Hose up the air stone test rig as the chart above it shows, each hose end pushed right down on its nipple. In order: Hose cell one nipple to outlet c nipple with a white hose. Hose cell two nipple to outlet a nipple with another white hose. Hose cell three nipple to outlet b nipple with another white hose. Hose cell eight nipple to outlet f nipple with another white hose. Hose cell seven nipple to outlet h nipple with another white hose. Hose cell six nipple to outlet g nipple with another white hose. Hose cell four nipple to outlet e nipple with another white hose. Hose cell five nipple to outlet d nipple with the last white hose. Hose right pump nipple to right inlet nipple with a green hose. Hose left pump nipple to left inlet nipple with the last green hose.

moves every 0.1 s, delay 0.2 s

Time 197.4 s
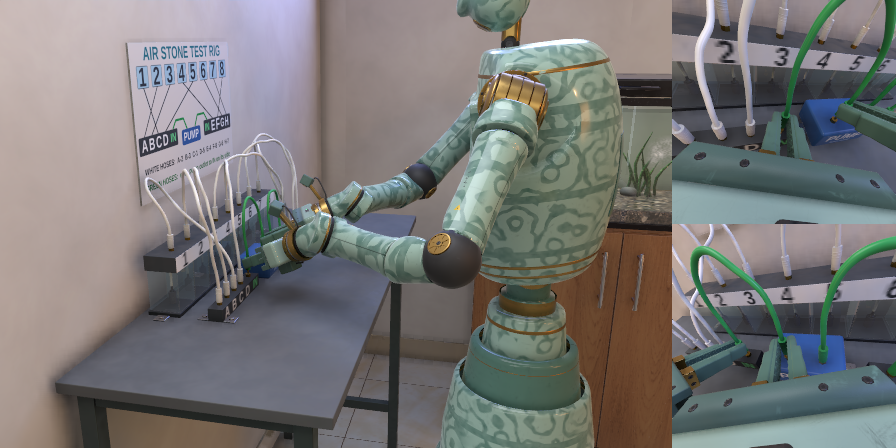C516 R459609584407536489488500599011e554590647 L454615563424543549555500584010e546585484

R501515501 L500514500
hold
hold
R501506500e497499503 L501505500
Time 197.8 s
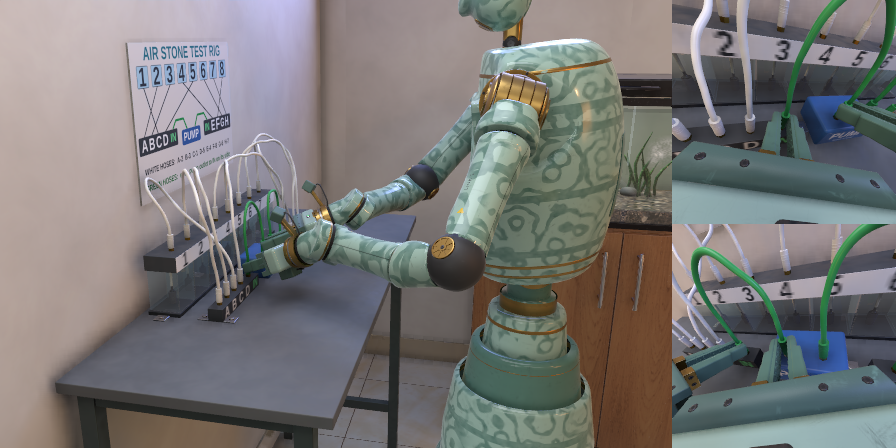C516 R459611584406534489488500599011e555590646 L454617563423541550555500584010e547586485

R501502501500500496511e497498503 L501502500499500497512
L501501500
R500499500
R501498499
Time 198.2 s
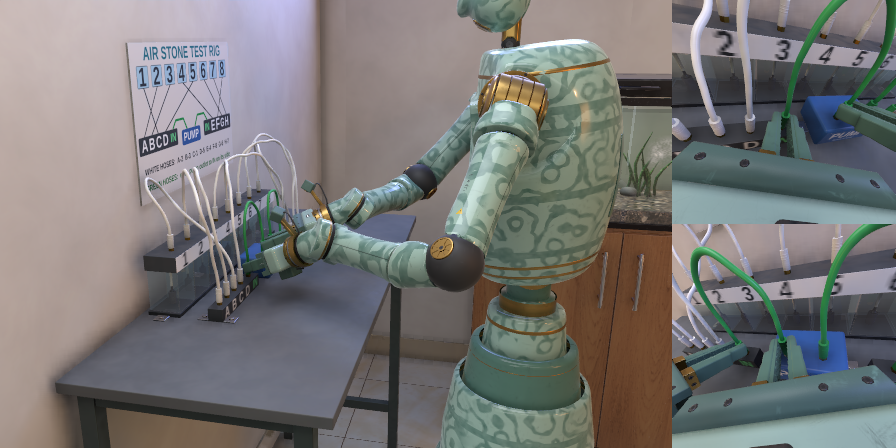C516 R459612584407536489489500599021e554590647 L454618563424543549554500584021e546586484

hold
R504498501 L503498498
R509497501 L507496496
R517494502 L514493491
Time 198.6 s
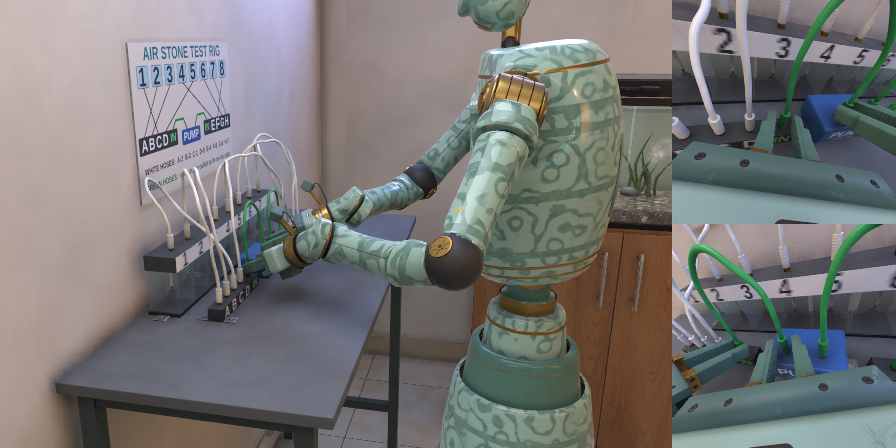C516 R459611584408537489488500599022e554590647 L454618563425543549554500584022e546585484

R524489502500500500520 L520490486500500500519
R529484504 L524485482
R531478506501500501539e514510513 L525479480500500501530
R529472509 L522472479
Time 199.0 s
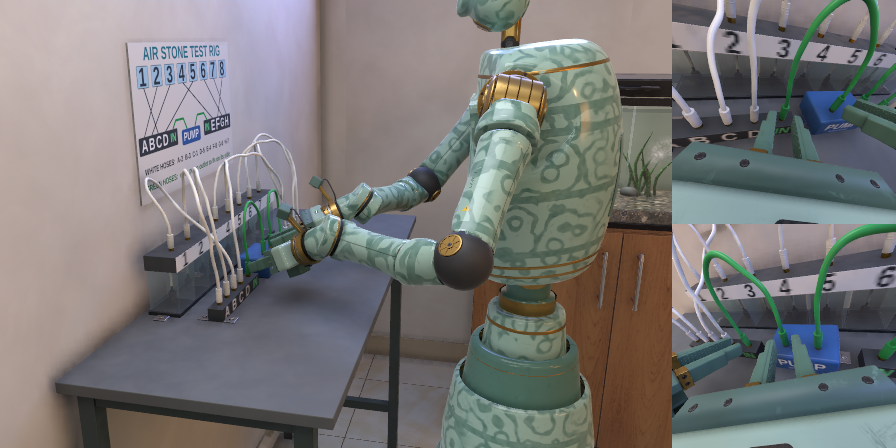C516 R467608585408537489488500599037e559594651 L461614558425543549555500584041e552582477

R526468510500500500509 L519468480500500500509
R523466510 L516466481
R521468510e507503503 L514468482
R516474508e503502502 L510475487
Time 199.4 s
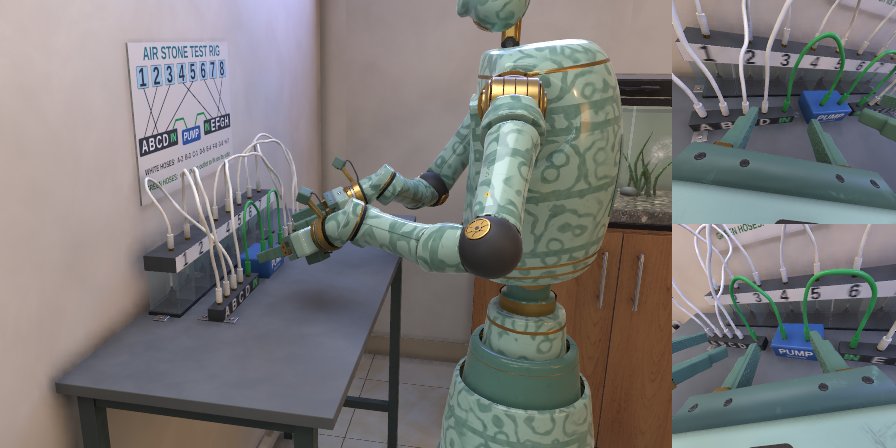C516 R478598588408537489488500599070e563597655 L469604550424543549554500584070e557573468

R510483506 L506483492
R504492503 L503491496
hold
L500500499
